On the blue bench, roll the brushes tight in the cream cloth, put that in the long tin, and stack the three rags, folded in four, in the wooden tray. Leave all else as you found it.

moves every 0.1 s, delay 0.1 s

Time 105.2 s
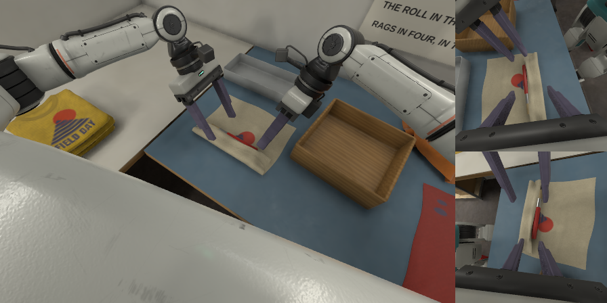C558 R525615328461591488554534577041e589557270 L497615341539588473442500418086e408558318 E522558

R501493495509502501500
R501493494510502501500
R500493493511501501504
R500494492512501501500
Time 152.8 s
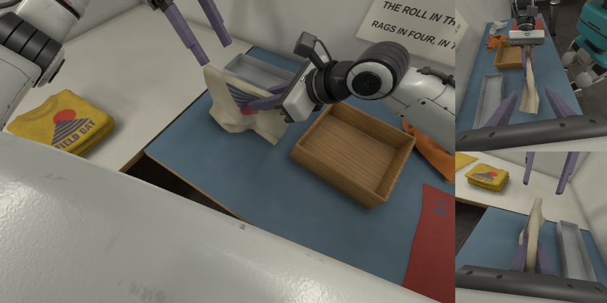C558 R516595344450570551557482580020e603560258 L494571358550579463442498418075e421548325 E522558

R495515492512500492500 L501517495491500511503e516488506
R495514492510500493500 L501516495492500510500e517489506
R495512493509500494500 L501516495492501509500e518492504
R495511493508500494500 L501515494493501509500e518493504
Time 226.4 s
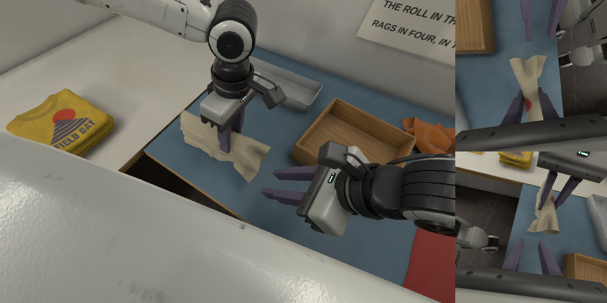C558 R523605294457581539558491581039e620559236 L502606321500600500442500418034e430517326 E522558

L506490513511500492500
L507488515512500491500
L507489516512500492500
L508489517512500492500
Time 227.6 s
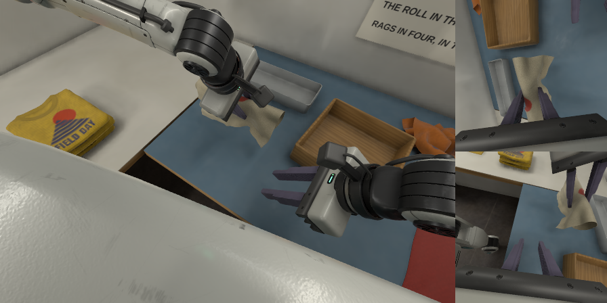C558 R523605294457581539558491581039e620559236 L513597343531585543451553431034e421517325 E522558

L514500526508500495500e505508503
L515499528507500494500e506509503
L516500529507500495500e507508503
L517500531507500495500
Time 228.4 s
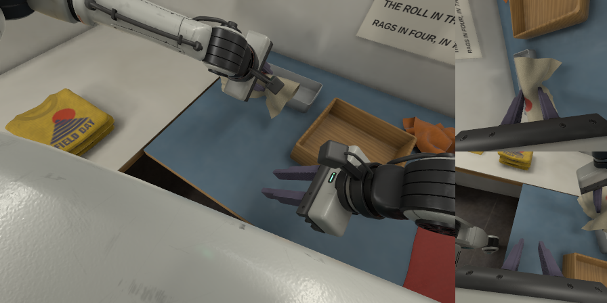C558 R523605294457581539558491581039e620559236 L528596369542568560461574445034e429524328 E522558

L519502534504500497500e517507503
L512501521503500498500e513504502
hold
hold
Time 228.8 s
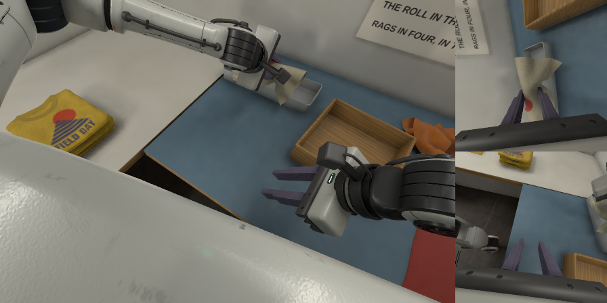C558 R523606294457581539558491581039e620559236 L535598383545562564464579450034e436529329 E522558

L499499500
hold
hold
hold
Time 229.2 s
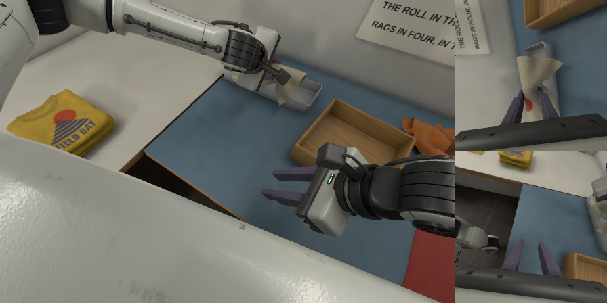C558 R523606294457581539558491581039e620559236 L535598383545561565465579450034e436529329 E522558

hold
L498500500 B500500499
R501500500 B500500498
L498500500 B500500496
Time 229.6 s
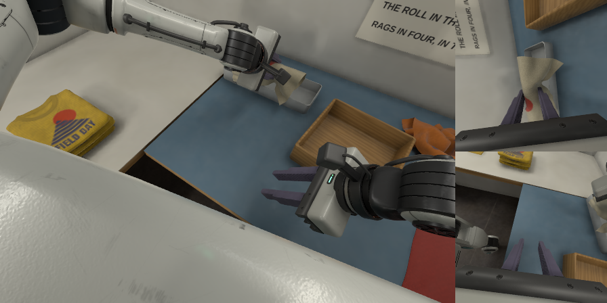C558 R523606294457581539558491581039e620559235 L535598383545561565465579450034e435529329 E522558

R501500499500501500500 L497500500 B500500495
R502500499 L496500501500499500500 B500500493
R502500499 L494499501 B500500492
L493500502500499501504 B500500491
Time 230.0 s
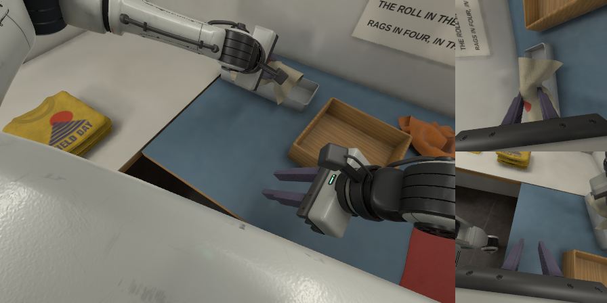C558 R524606293458581540558491581039e620559234 L533598383545562565465579449029e434529329 E522558

R501500499500501500500 L491500502500498501500 B500500489
R502500499 L489500503500498500500 B500500488
R502500499 L488499502501498499500 B500500487
R501500499 L486500503500498500500 B500500485
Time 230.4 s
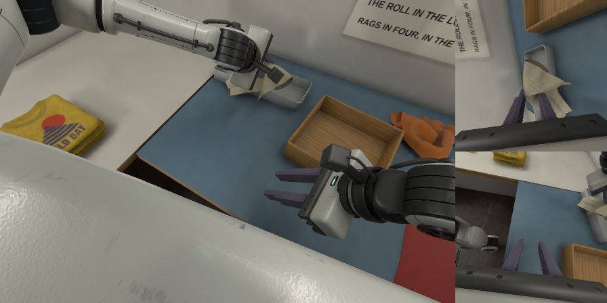C558 R525606293458581540559491580039e620559234 L530598384543562566466579448029e432529328 E522558

R501500499500501500500 L485500503500497500495 B500500484
R502500499 L484500503500497500500 B500500483
R499500501500499500500 L503500500500501500495 B500500506
R495500502500498500500 L505500499500501500500
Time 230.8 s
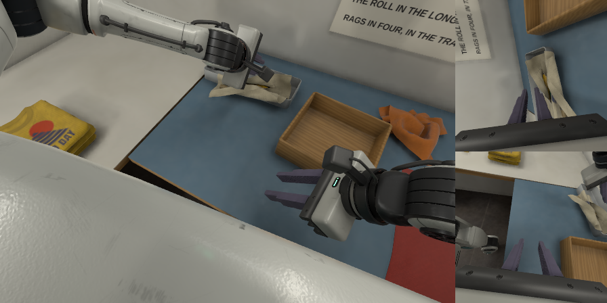C558 R525606293458581540560491580039e621559233 L523598386541562568469579447018e427529328 E522558

R494500503500498500500 L494501501500499500496
R500500500500500500500 L500500500500500500500
R505500498 L510500498500502500497
R504500498500501500500 L508500498
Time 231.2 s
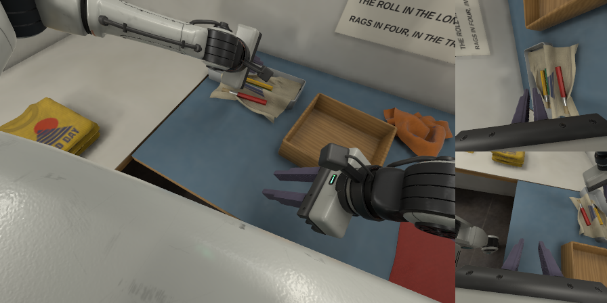C558 R524606293457581540558491581039e621559235 L524598385541561567468579448009e428530328 E522558

L502500500500500500497
L500500500
hold
hold
hold
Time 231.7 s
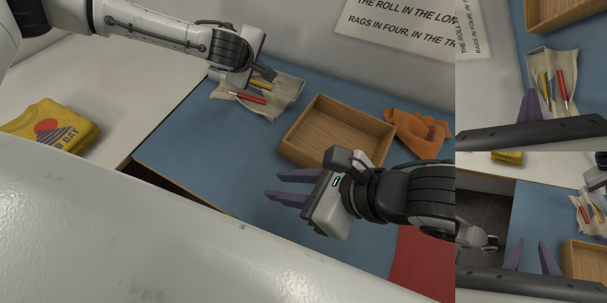C558 R525606293458581540559491580039e621559234 L526598385542561567467579448000e429530328 E522558

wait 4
E507495
E529482
E560463
E584448
E589445
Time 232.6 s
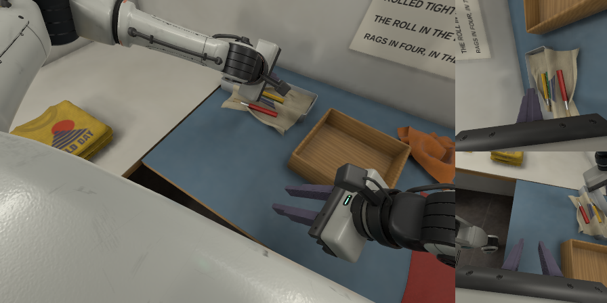C554 R531607289462581544567491573039e620560220 L542599380549561562462579452000e439531334 E528554

E570457
hold
hold
hold
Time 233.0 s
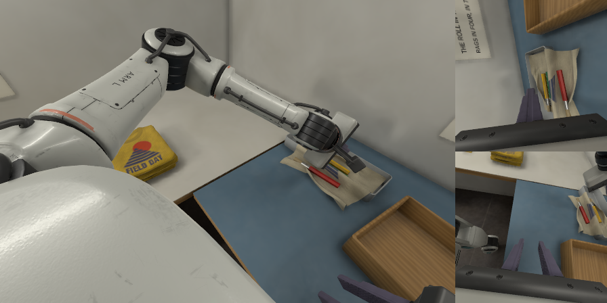C542 R548611273479581554588491547039e609564178 L588603356566561543448579467000e476535346 E547542

hold
hold
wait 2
R502497506497506502500 L493500503495496501510
R504494512494511503500 L486500506489493501509
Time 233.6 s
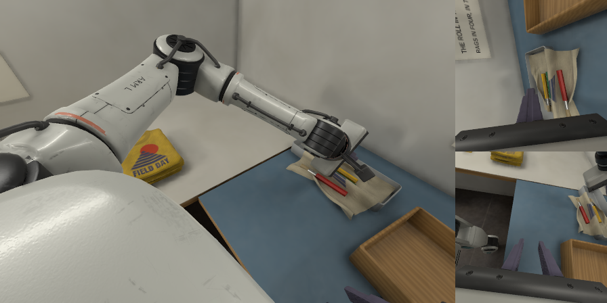C542 R548611272480581554588491546039e609564177 L590603355567561542448579467000e477535346 E548542

R505493515494513503500 L484500507488492501500
R505494515494514503500 L485501506488491501505
R506495514494514503500 L486501506488490501500
R507496514495513503500 L485501507489490502509
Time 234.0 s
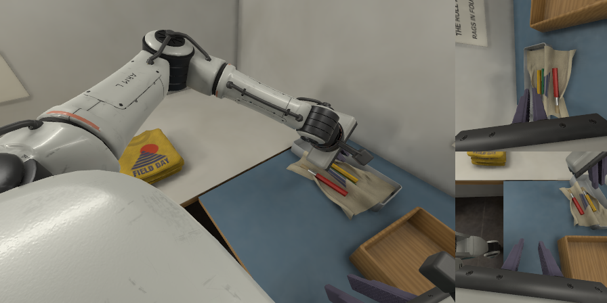C542 R550608278485585550596499529039e609564188 L583603357561569538452571448008e473533347 E548542

R507496515495513503500 L485502506489490502500
R507497515495513502500 L486502505489490502513
R508498515496513501500 L487502506489490501500
R508498515496513501500 L488502506490490501505
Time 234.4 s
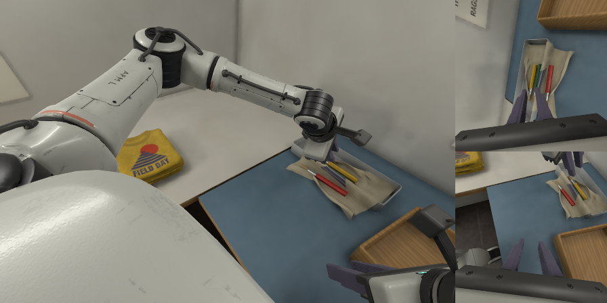C542 R554607285491589545599505509039e607563199 L577604360553577535460559430021e469532348 E548542

R508498515496513501500 L488502506490489502500
R509499515497513501500 L488502505490489502504
R510500516497513501500 L489502505491489502500e498497500
R510500516497513501500 L490503505491489502500e499498500
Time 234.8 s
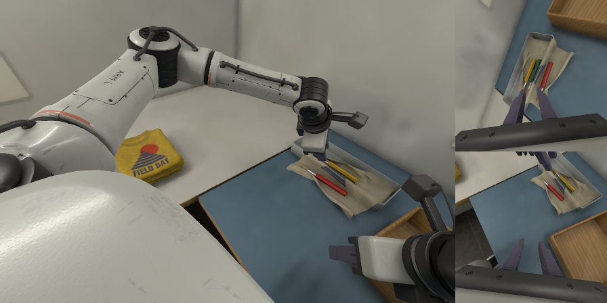C542 R557606291498591541599507488039e605562207 L571605363546584530471546416030e467532348 E548542

R510500516498513501500 L490503505491488501500e500499500
R510501515498513500500 L490504505491488501500
R510501516498512500500 L491504505492488502500
R511502516498512499500 L491505504492488502503
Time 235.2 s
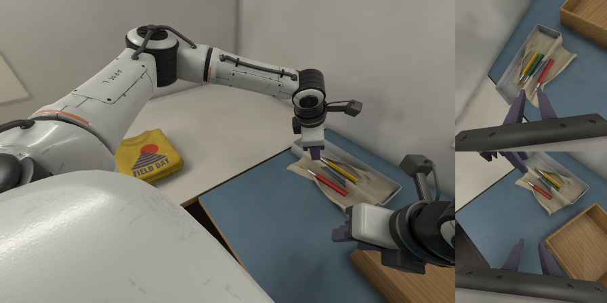C542 R562606298505593537594507468039e602561215 L567606365539588525487533406030e467532348 E548542

R512504516498513499500 L492505504492488502500
R512505516498513499500 L491506504492487502504
R512505517499512499500 L492507504492487502500
R513506517500512499500 L492507504493487502500
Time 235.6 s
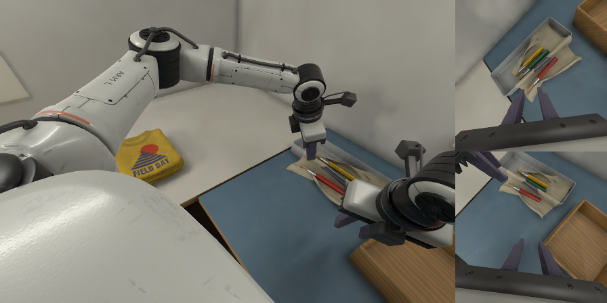C542 R568608307513594531585505448039e597560224 L563609367531593520507519402034e468534348 E548542

R514507517500512499500e491497514 L492507504493487502500
R514508517500512498500e490496515 L493507504493487502500
R514509517500512498500 L494508504494487502500
R514509518500511498500 L494509503494487503503
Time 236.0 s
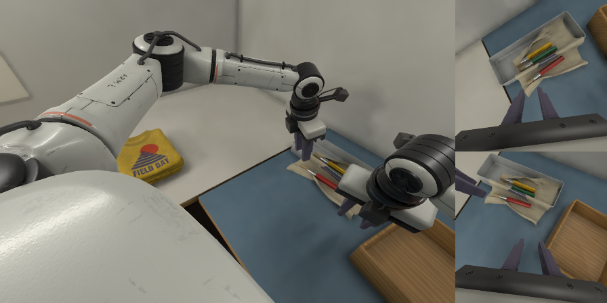C542 R573611313520594527576503434039e594559229 L559612369525596516524510403034e469535348 E548542

R515510518500511498500 L494509503494486503500e508500498
R516510518501511498500 L494509504495486502504
R516510518501511498500 L495508504495486502500
R515510517501510497500 L496508503495487502500
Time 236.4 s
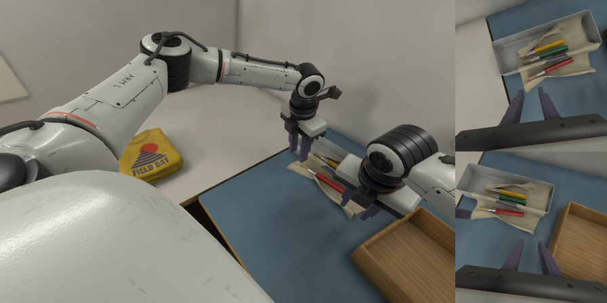C542 R581615322528594522561501421039e586559237 L557615371518598511546502411038e473535347 E548542

R509507510501506498500 L497506501497492502500
hold
hold
hold
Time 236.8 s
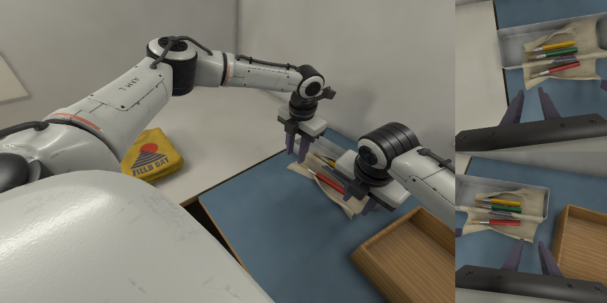C542 R584617326531593520555500416039e583559240 L556617371514599509555500417038e474536347 E548542

R500500501 L500500501 E498500
E482504
E455512
E428519
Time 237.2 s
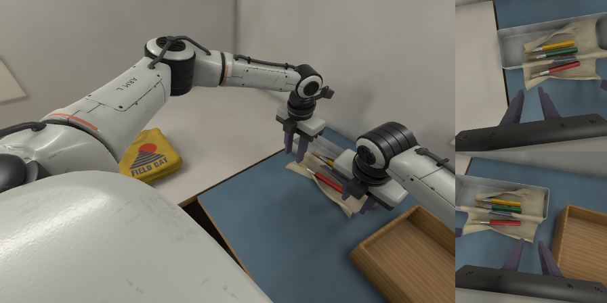C542 R582617327531593521557500418039e583559241 L553617372514599510557500418038e472536346 E547542

E418521
E431518
hold
hold
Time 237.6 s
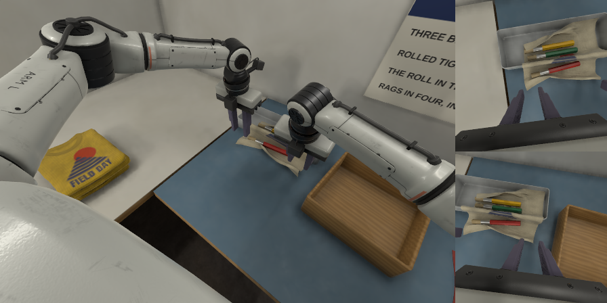C547 R548616349523593530579500439039e575557267 L506616383511599514579500439038e438534333 E529547

hold
hold
hold
hold
hold
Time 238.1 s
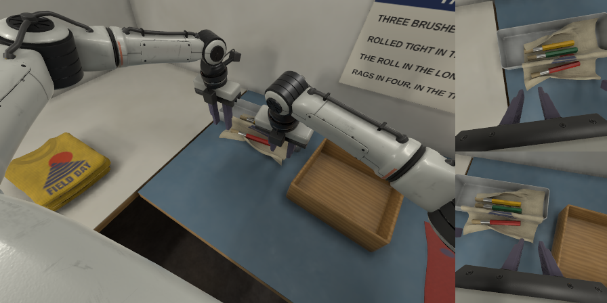C548 R541615352521593531583500444039e573557272 L497615383510599514583500444038e431534329 E525548

R501506504500503500500 L502506503499493500500
R502511509500505500500 L504512506498486501500
R502513511500505500500 L505515507497484501500
R503512510500505500500e485498503 L504513506497485501500
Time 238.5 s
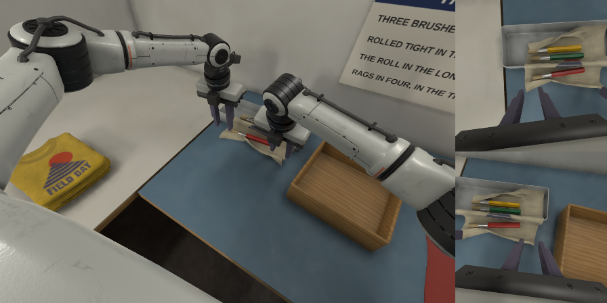C548 R541618355522593530580500440039e570557273 L498619385507599513590499456038e435535330 E525548

R502511509500504500500 L504512505498487501500
R501511508500504500500 L504511505499488501500
R502511507500503500500 L503511504499490501500
R502508506501502500500 L502509504499492500500
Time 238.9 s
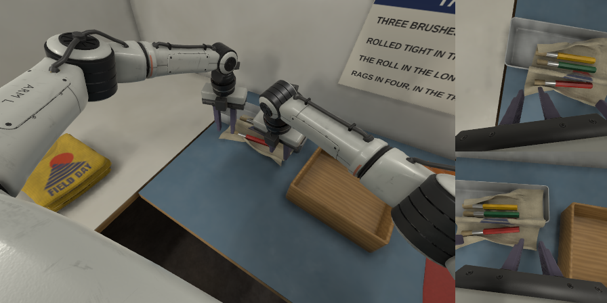C548 R542625359524593528576500435039e563558274 L499625387503599511597500475038e443540330 E525548

R501507504501502500500 L501508502500494500500
R501507503 L501507501500496500500
R500506502 L501506501
R500506500 L501506501
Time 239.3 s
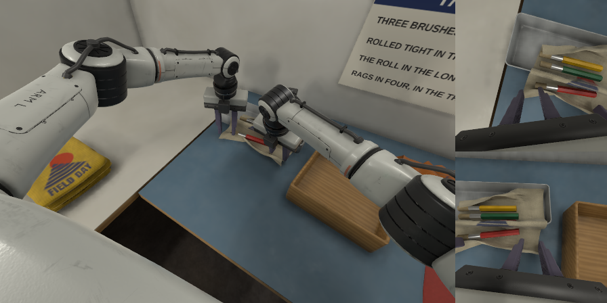C548 R543628361525593528574500433039e560559275 L500629388502599510599500483038e447542330 E525548

R500505500 L500506500
R500505500 L499508499
R500505500 L499509499
R500505501 L499510500
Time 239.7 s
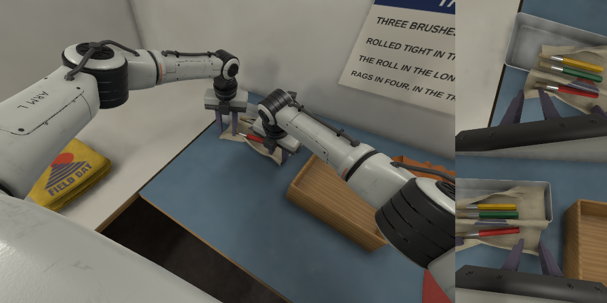C548 R543630361525593528575500433039e559560275 L500630389503599511599499483038e447543330 E525548

R500505501 L498511500
R500504501 L498512499
hold
hold
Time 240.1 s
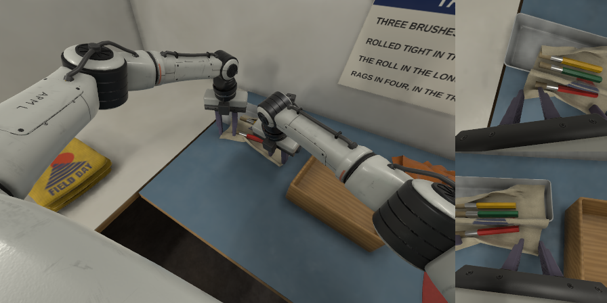C548 R543631361525593528575500433039e558561275 L501630389504599511599498483037e447544331 E525548

hold
hold
hold
R499502502500500501496 L499512499499500502496
R498502503501500501500 L501512499499500501500
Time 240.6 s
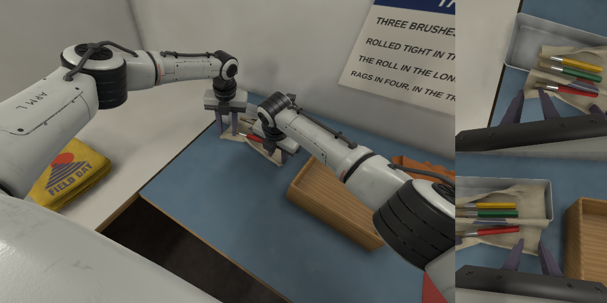C548 R543631361525593528575501433039e559561275 L501630389504599511599498483037e446544331 E525548

R498502504502499502500 L502511498498501500496
R498501503502499502496 L503506499499501499500
R498501502501499502496 L503502499499500497496
R497502502501499503496 L503501499499500496500
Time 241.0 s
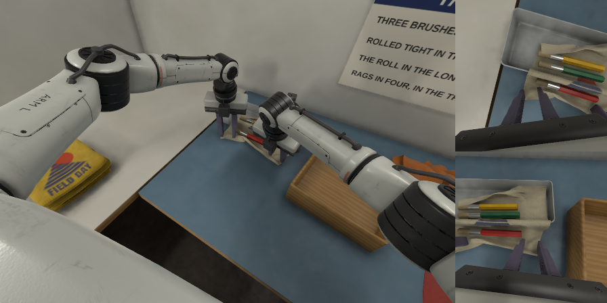C548 R542631361523592531575504434033e560561274 L501632388505599510598497482033e447545330 E525548

R498502502502499503496 L503502500500500497496
R499502502502499502496 L503502500500501497500
R499502501501499501496 L502502499499501498496
R499502501500500500496 L500502500
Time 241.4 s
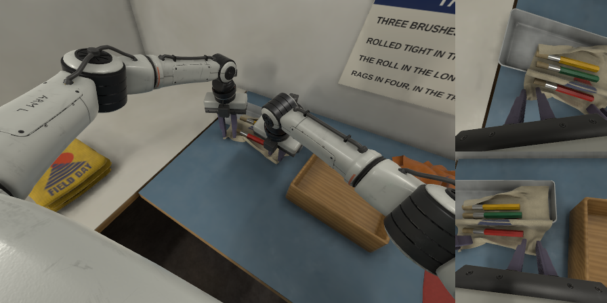C548 R541631362519592533576508436023e563562273 L503632388510599509598492482021e445546330 E525548

R499502501500500500496 L500502500500500500496
R500502500500500500496
R500502500500500500496 L500502500500500499496
R500502500500500500496
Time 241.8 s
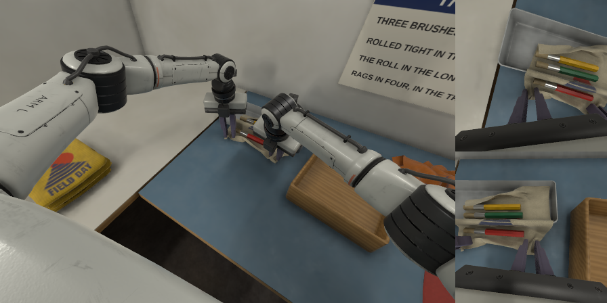C548 R541631362519592533576508436015e562562273 L503632388510599509598492482013e445546330 E525548

R500501500500500500496 L500502500500500500497
R500501500500500500496
R500501501500500500497 L500502500500500500497
hold
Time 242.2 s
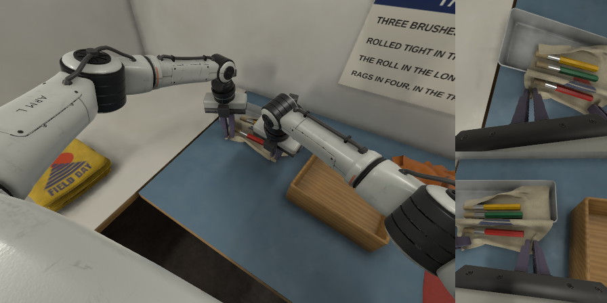C548 R541631362519592534576508436009e563562273 L503632388510599509598492482010e445546330 E525548

R500501500500500501497 L500501500500500500497
hold
hold
hold
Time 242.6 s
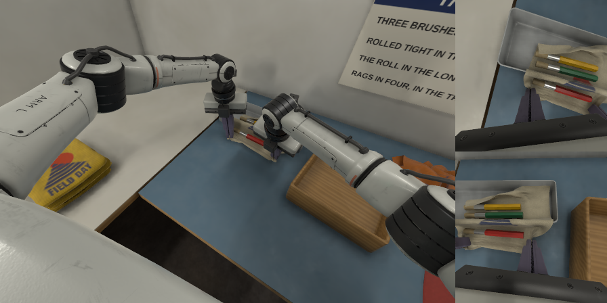C548 R540631362518592534576509436002e563562273 L503632387510599509598492482002e445546330 E525548

R501501500500500499497
hold
hold
R499500497499499500505 L498500498500502500500
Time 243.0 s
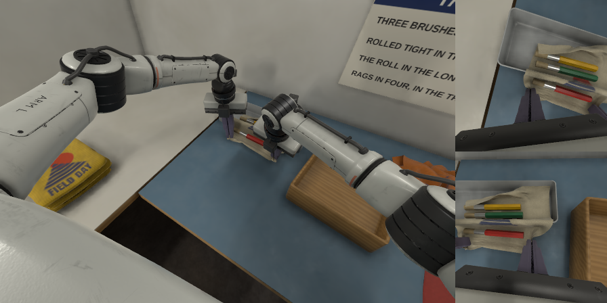C548 R541631362519592534576508436002e563562273 L503632387510599509598491482002e445546330 E525548

R498498494499498501500 L497498495499504499500
R497497493 L497497494499505499500
R497496492500498501500 L496496494499505499500
R497497492500498501500 L496497493499505500500
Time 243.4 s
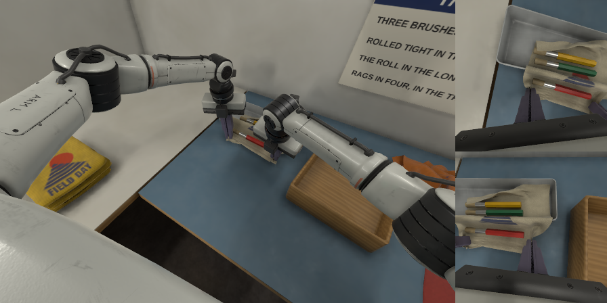C548 R540630360517593534577509437002e566563272 L502631385512599507597490477002e442545330 E525548

R496498493 L496498492499504500500
R496499492499499501500 L496499492499504500500e491493499
R495500491499498501500 L495499491499504500500e490494499
R495500491499498501500 L496499491499504500500
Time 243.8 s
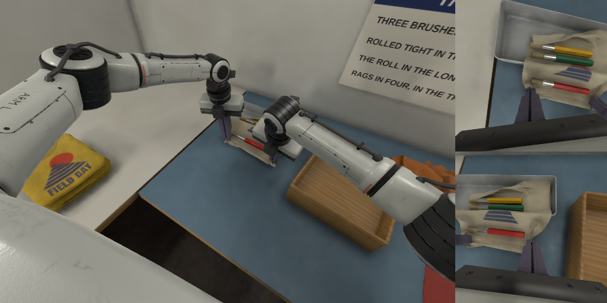C548 R538629357515593534579510439002e570564271 L500631382513599505595489471002e438543330 E525548

R495501491499498501500e506499499 L496500491499504500500
R494501491499498501500 L495500491499503500500
R494500491499499501500 L494500490499503500500
R495500491498499502500 L494500489499504500500
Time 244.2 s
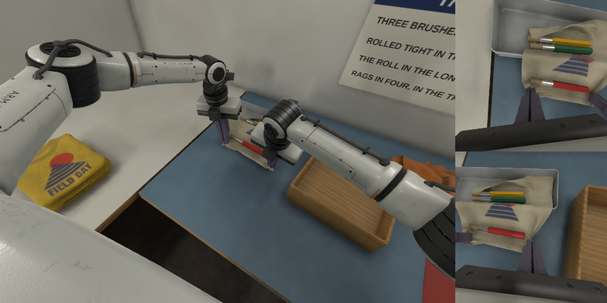C548 R536630353512593534580510441002e572565270 L498630378513599503593489466002e434543330 E525548

R495500491498498502500 L495500489499504500500
R494500490 L494500489499503500500
R494500489499499501500 L494500489499503500500
R494500490498498501500 L494500489498503501500
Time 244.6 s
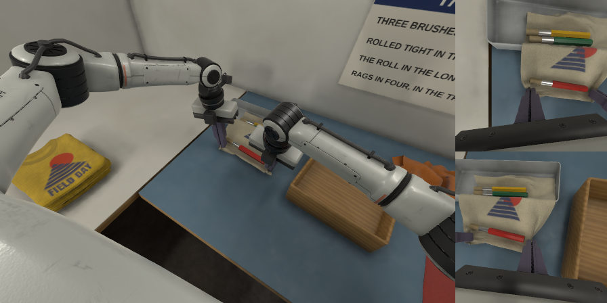C548 R533630348509594532581511443002e575566269 L495630372513599501591488460002e428542329 E525548

R494500490498498502500 L494500488498504501500
R494500489498499502500 L493500487499504500500
R493500489498499501500 L492500487499503500500
R492500489498499501500 L492500487498502501500
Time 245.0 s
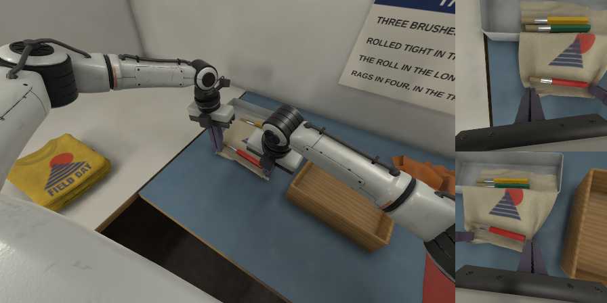C548 R530630344507595530582512444002e576567268 L493630368513599499589488456002e425542328 E525548

R493500488497498502500 L492500487498503501500
R493500488497498502500 L492500486498503501500e490496497
R493500489498499502500 L492500486498502501500e489495496
R493500488498499501500 L492500486499502501500e490496497
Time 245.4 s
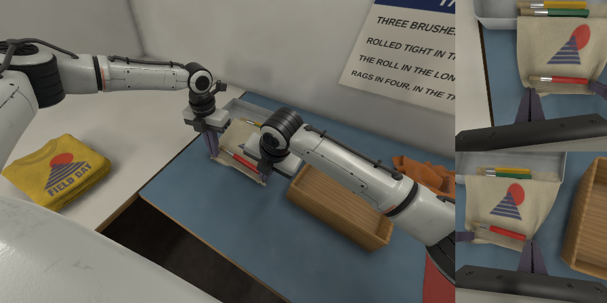C548 R527629339504596526583512446002e577568267 L489630362511599496587488453002e420541327 E525548

R493500489498499501500e502500500 L492501486499503501500
R495500493498499501500 L495500491
hold
L500501500499500500500
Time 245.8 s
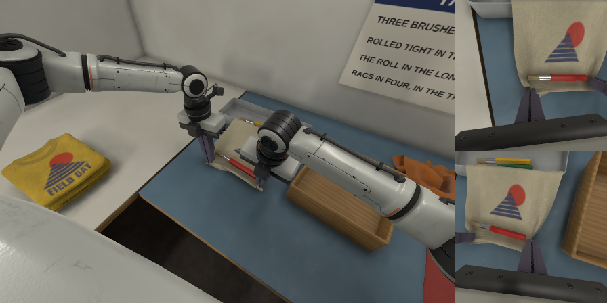C548 R524629334502597524584512447002e578568267 L486630357510599494586488450002e417539326 E525548

hold
L500500500
hold
hold
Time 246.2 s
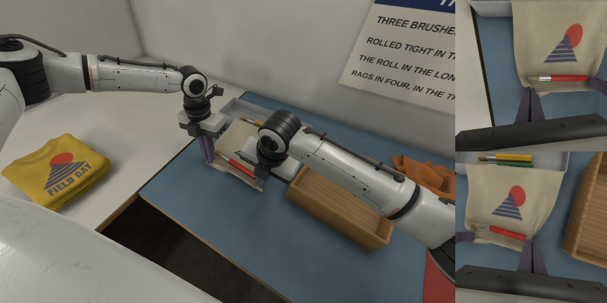C548 R524629334501597523584512447002e578568267 L486630357510599494586488450002e417539326 E525548

hold
R496500494500500501500 L496500494500501500500
R492500488499500501500 L492500488
R491500486498500501500 L491500486501502500500
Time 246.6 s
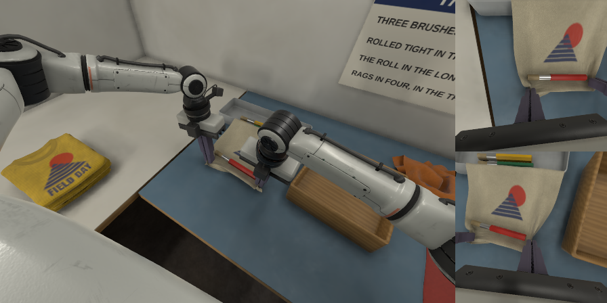C548 R523629333501597523584512447002e578569266 L485630355510599493586488450002e416539325 E525548

R492501486497500501500 L491500486500502500500
R492501487497500502500 L492501486499502500500
R492501487498500502500 L492501487500502500500
R492501487498500501500 L492500487500502500500
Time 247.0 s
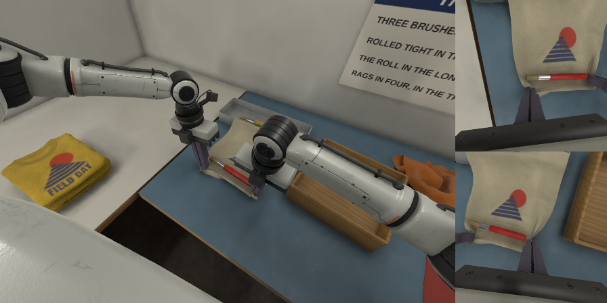C548 R520630327499598520584512446002e578570266 L481630349510599493584488448002e410539323 E525548

R492501487498500501500 L493500488
R492500488498500501500 L493500488499501500500
R493500488498500501500 L492501488499501500500
R493501488498500501500 L493501489500501500500
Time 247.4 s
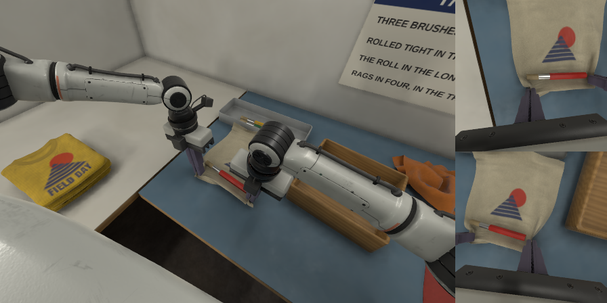C548 R516630322497598518583512446002e577572265 L478630344510599493583488446002e405539321 E525548

R493501489498500501500 L493500489
R493501489498500502500 L493500490500501500500
R493501489498500502500 L494501490
R493501490498500501500 L494501490
